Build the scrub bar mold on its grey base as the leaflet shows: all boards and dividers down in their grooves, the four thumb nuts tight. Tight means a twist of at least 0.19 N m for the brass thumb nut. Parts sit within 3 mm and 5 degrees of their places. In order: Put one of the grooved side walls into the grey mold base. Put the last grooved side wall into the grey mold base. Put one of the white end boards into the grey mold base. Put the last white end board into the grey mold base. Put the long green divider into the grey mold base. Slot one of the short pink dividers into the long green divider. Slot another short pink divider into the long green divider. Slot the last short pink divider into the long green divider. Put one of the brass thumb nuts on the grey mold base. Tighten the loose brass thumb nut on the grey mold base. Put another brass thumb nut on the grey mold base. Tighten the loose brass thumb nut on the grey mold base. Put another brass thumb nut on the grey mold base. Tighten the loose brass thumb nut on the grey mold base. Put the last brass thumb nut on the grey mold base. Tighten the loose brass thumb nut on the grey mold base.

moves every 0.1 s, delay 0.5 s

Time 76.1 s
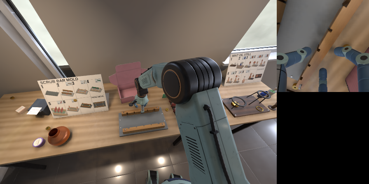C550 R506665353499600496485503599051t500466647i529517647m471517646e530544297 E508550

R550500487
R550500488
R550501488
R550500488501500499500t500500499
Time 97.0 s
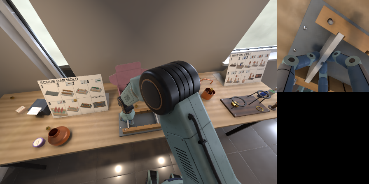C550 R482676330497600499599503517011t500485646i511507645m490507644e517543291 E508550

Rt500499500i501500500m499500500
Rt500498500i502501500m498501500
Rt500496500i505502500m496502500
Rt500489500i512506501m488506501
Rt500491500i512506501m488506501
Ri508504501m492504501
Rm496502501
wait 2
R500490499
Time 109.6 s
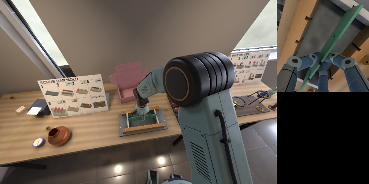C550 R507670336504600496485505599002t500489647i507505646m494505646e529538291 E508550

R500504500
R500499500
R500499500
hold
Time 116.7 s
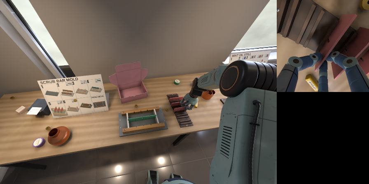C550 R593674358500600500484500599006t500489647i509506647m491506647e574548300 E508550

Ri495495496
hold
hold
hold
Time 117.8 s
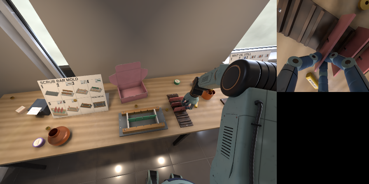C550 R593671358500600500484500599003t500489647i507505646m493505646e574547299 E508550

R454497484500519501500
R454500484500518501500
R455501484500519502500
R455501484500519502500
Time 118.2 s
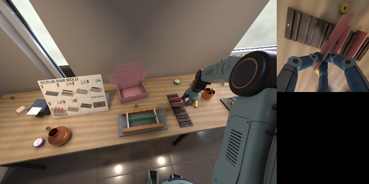C550 R587656356499600501507499600002t500489647i507505646m493505646e570538293 E508550

R454501484500519501500
R453500484501519501500
R454501484501519501500
R455501484500519501500
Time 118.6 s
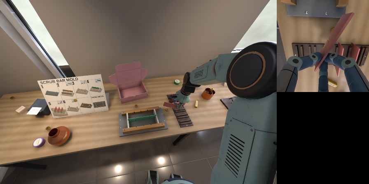C550 R567655349498600502536498593002t500489647i507505646m493505646e561531287 E508550

R454501483500520501500m505495496
R454500484501520501500
R454500484501520501500
R454501484501519501500
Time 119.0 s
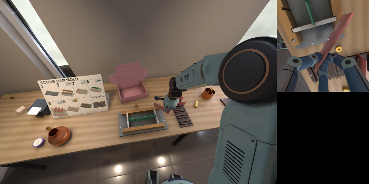C550 R547655342498600504561498579002t500489647i507505646m493505646e553527283 E508550

R455501485501519501500
R454501484501519501500
R456500485501518501500
R465500488501515501500
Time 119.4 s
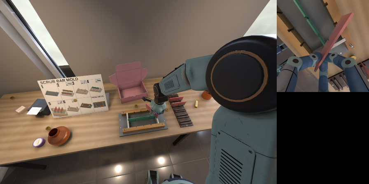C550 R526656335499600505582498557002t500489647i506505646m494505646e544525280 E508550

R475500491500511501500
R487500496500506501500
hold
hold
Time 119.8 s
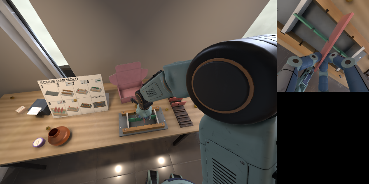C550 R506656328500600507595498532002t500489647i506505646m494505645e535524278 E508550

hold
R500501499500500501500
R500503499501501504500m504495498
R501505499502503507500
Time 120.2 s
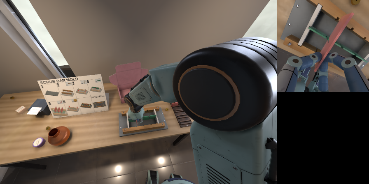C550 R497656325501600508598498518002t500489647i506505646m494505645e529525276 E508550

R501505499502503506500
R501505499
R500505500500501501500
R500506500
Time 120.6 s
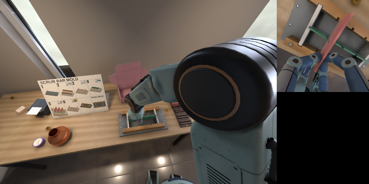C550 R497656325499600508598500518002t500489647i506505646m494505645e529525276 E508550

R500506500
R500505500
R500505500
R500505500
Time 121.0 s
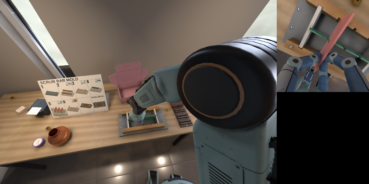C550 R497659325493599510599506515002t500489647i506505646m493505646e531525277 E508550

R500505499
R500503498i495495497m504495497
R500501498499500500500
R500501500497500500500
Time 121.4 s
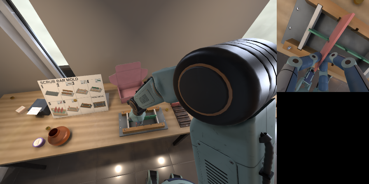C550 R497661325492599510599506514002t500489647i506505646m493505646e530526278 E508550

R500503502496500500500
R500504502
R500505502
R500505501
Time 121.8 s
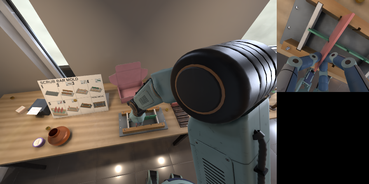C550 R497663324492599510599506514002t500489647i506505646m493505646e529527279 E508550

R500505500
R500505500
R500506500
R500506500
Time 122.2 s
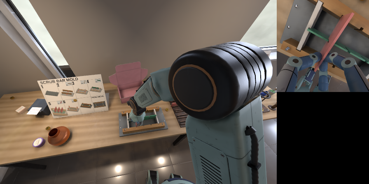C550 R497664324493600506599507514002t500489647i506505647m494505646e529528281 E508550

R500505500
R500505500
R500505500
R500505500
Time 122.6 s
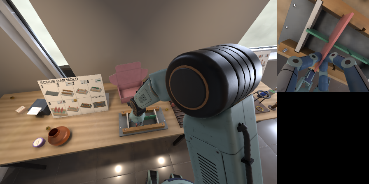C550 R497666325493600506599507514002t500489647i506505647m494505646e528530282 E508550

R500505500
R500506500
R500506500
R500505500
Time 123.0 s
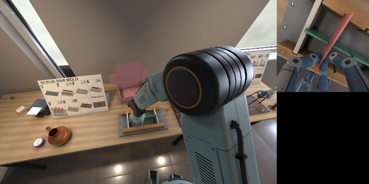C550 R497669325493600506599507514002t500489647i506505647m494505646e527531284 E508550

R500504500
R500499500
R500499500
hold
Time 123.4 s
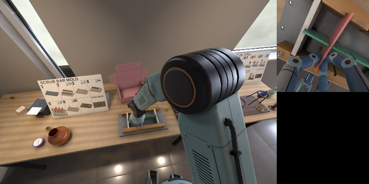C550 R497671325493600506599507514002t500489647i506505647m494505646e527533285 E508550

hold
hold
hold
Rt500504498i498497498m502497498
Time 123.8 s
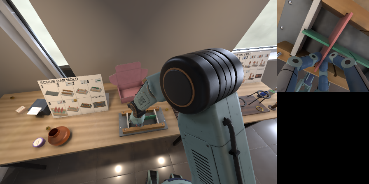C550 R497672325492600506599507514002t500489647i506505646m494505646e527533286 E508550

Rt500499500i499500500m501500500
Rt500498500i502501500m498501500
Rt500496500i504502500m496502500
Rt500493500i508504500m493503500
Rt500495499m493503500
Rt500498499i505502500
Rm497501501
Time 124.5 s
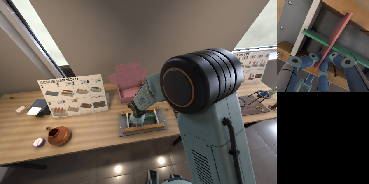C550 R497672325493600506599507514004t500488647i507505647m493505646e527533286 E508550

Ri505501501m496501502
hold
Ri506501502m495501502
hold
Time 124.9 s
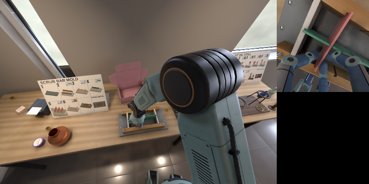C550 R497672325493600506599507514015t500482647i512508646m488508645e527533286 E508550

Ri507502502m494502502
R500495500i507502502
R500484500i508502502m493502502
R506476503499495499500t500490500i515507501m488506501
R518474509499486499500i508505499m492505499
R531481515499480499500i504503499m496503499
R541491521499479499500i499501499
R545498523499479499500i499500500
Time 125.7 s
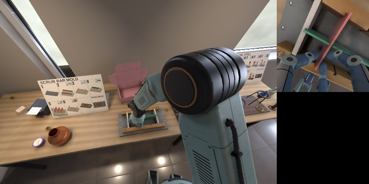C550 R497670324493600506599507514021t500482646i517509647m483509647e527532285 E508550

R547501523499478498500
R546501523500478498500
R547500523500478498500
R547500523500478498500
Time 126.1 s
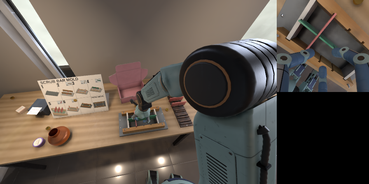C550 R506660329493600504593506535041t500472646i525514647m476514647e534527281 E508550

R546501523500478498500
R547501523501478498500
R546500523501479498500
R546500523501478498500
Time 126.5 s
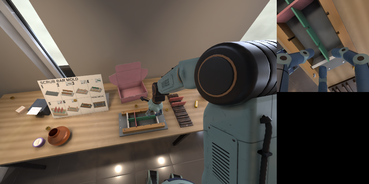C550 R527660340494600501577504564040t500472646i525514647m476514647e543529286 E508550

R547501523500478498500
R547500523501478498500
R546500523501478498500
R547500523501478498500
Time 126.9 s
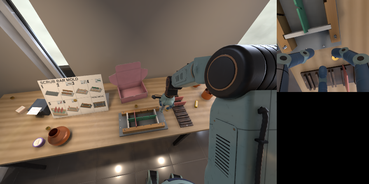C550 R548661349496600499552503585040t500472646i525514647m476514647e552533291 E508550

R546501523501479499500
R540501520501481499500
R532500515501485499500
R520500509501491499500
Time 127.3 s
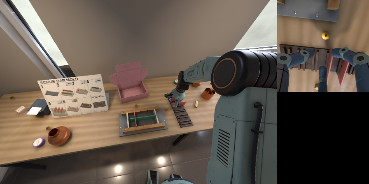C550 R569661360498600499521501598040t500472646i525514647m476514647e560538295 E508550

R508500504501496499500
hold
hold
hold
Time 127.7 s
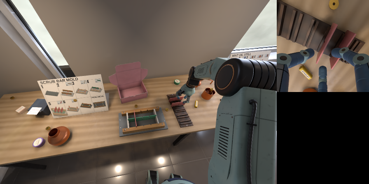C550 R588661369499600500491500600040t500472646i525514647m476514647e569546300 E508550

R500508500
R499516500500499500500
R499520500
R499521500500499500500
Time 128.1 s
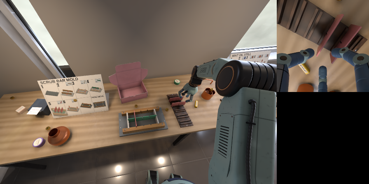C550 R591661371500600500485500599040t500472646i525514647m476514647e572549301 E508550

R500520500
R500516500
R500509500
R500503500
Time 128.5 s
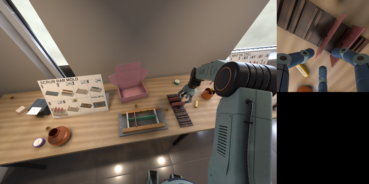C550 R591665371500600500484500599040t500472646i525514647m476514647e572550302 E508550

hold
Rt500505500i496498500m504498500
hold
Rt500505500i496497500m504498500
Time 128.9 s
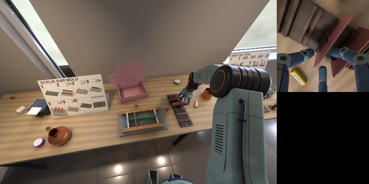C550 R591673371500600500483500599040t500472646i525514647m476514647e572555305 E508550

Rt500505500i496497500m504498500
Rt500505500i496497500m504498500
Rt500505500i495498500m504497500
Rt500505500i495498500m504497500
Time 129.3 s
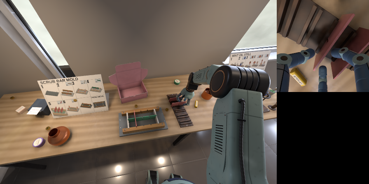C550 R591674371500600500483500599036t500474646i523513647m477513647e573555305 E508550

Rt500505500i495498500m504497500
Rt500505500i495497500m505498500
Rt500505500i495497500m505498500
Rt500505500i495497500m505498500
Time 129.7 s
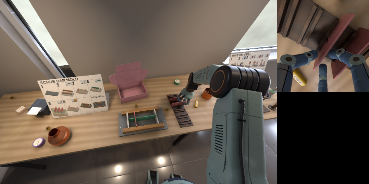C550 R591674371500600500483500599025t500481646i518510647m482511647e573555305 E508550

Rt500505500i495497500m505497500
Rt500499500i495496500m505497500
Ri494496499m500499499
Rt500505498i496497497m504497497
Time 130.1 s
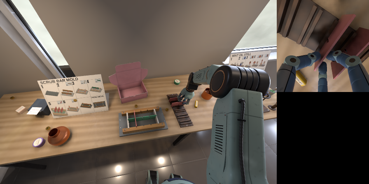C550 R591674371500600500483500599012t500487646i512507647m487508647e573555305 E508550

Rt500509496i493495494m507495495
hold
Rt500507497
hold
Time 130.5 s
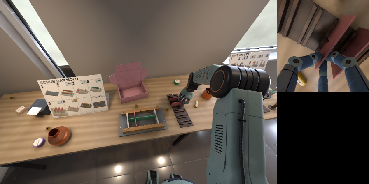C550 R591673371500600500483500599006t500488647i508506648m491506648e573555305 E508550

hold
hold
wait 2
R500489500
R500477500500501500500
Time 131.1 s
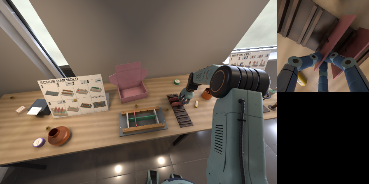C550 R591674371500600500483500599003t500489647i506505646m493505646e573555305 E508550

R499467499500508500500
R495461497500516501500
R482467490501521501500
R468481483501523501500
R459491479500523501500
R457497477500521501500
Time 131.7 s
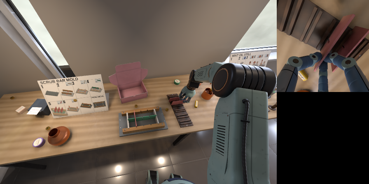C550 R591667371500600501486499599002t500489647i506505646m493505646e572552304 E508550

R457500477500520501500
R456500476501521501500
R457500477501520501500
R456501477500521501500
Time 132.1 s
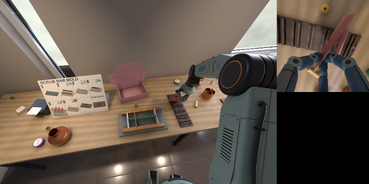C550 R581655366499600502518498598002t500489647i506505646m493505646e567541297 E508550

R456501477500521501500
R456501476501522501500
R456500476501522501500
R457500477501521501500
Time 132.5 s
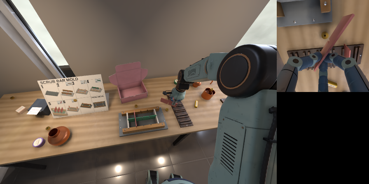C550 R562655355499600504548497588002t500489647i506505646m493505646e559533290 E508550

R456500477501521501500
R456501477501521501500
R456501477501521500500
R458501477501521500500
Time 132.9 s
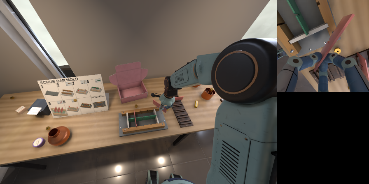C550 R542655345500600505573497568002t500489647i506505646m493505646e550528285 E508550

R466500482501517501500
R476500487500512501500
R488500493500507500500
hold
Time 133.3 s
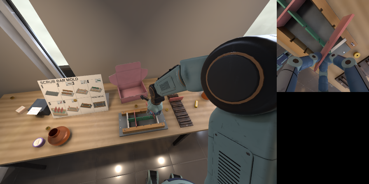C550 R522655335501600507591496541002t500489647i506505646m493505646e542525280 E508550

R500500500499500501500
hold
hold
R500501500500500501500
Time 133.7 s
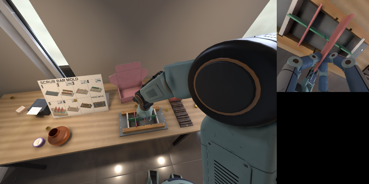C550 R509655327503600507598496520002t500489647i506505646m493505646e535524277 E508550

R500503499500501505500
R501505499500503510500
R502505500500503510500
R501505500
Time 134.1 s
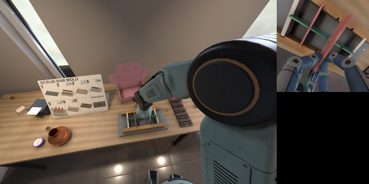C550 R509655327503600507598496519002t500489647i506505646m493505646e534524277 E508550

R500506500
R500506500
R500505500501500500500
R500505500
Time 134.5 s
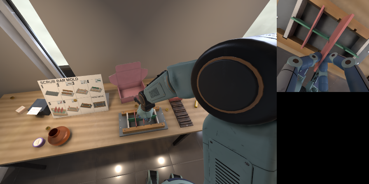C550 R509657327493600507598505517002t500489647i506505646m493505646e536524277 E508550

R500505500
R500505500
R500505499
R500503498
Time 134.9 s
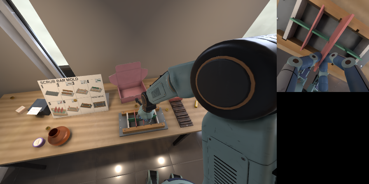C550 R509659327491599507598508516002t500489647i506505646m493505646e537525279 E508550

R500501498499500500500
R500501500497500500500
R500503502496500500500
R500504503
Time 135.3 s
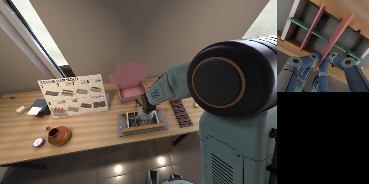C550 R509662327491599508598508516002t500489647i506505646m493505646e536526280 E508550

R500505501
R500505500
R500505500
R500505501
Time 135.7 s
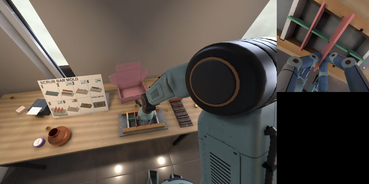C550 R509663327491599505598508516002t500489647i506505646m493505646e536526281 E508550

R500506500
R500506500
R500505500
R500505500
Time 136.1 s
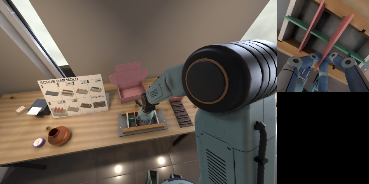C550 R509665327491600503598508516002t500489647i506505646m493505646e535528283 E508550

R500505500
R500505500
R500505500
R500506500
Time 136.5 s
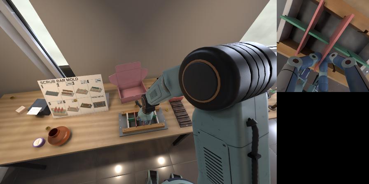C550 R509667327491600503598508516002t500489647i506505646m493505646e535530285 E508550

R499506500
R499505500
R500504500
R500500500
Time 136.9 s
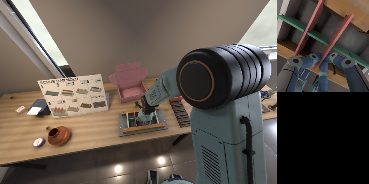C550 R509670327491600503598508516002t500489647i506505646m493505646e534531286 E508550

hold
hold
hold
R500500500
